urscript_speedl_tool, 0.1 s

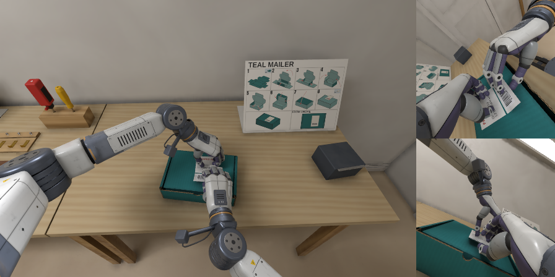R -7 560 333, -23 66 72, 8 -72 69, 18, tips 16 30 124, 21 63 125, 4 63 125, -13 64 121, -28 66 109. L 0 571 397, 1 100 0, -99 1 11, 25, tips 16 -27 125, 20 -68 126, 4 -66 125, -12 -67 121, -28 -69 109. Base. Head 0 48. Camera 661, 0 74 67, 100 0 0

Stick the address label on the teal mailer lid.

speedl(in_tool([0.002, -0.010, -0.010, 0.00, 0.00, 0.00]), a=5) # right
rq_move(208) # right
set_thumb([0.000, 0.000, 0.000]) # right
set_index([0.000, 0.000, 0.000]) # right
set_middle([0.000, 0.000, 0.000]) # right
set_ring([0.000, 0.000, 0.000]) # right
set_little([0.000, 0.000, 0.000]) # right
speedl(in_tool([0.000, 0.000, 0.000, 0.00, 0.00, 0.00]), a=5) # left
rq_move(188) # left
set_thumb([0.000, 0.000, 0.000]) # left
set_index([0.000, 0.000, 0.000]) # left
set_middle([0.000, 0.000, 0.000]) # left
set_ring([0.000, 0.000, 0.000]) # left
set_little([0.000, 0.000, 0.000]) # left
set_base([0.000, 0.000, 0.00])
set_head([0.00, 0.00])
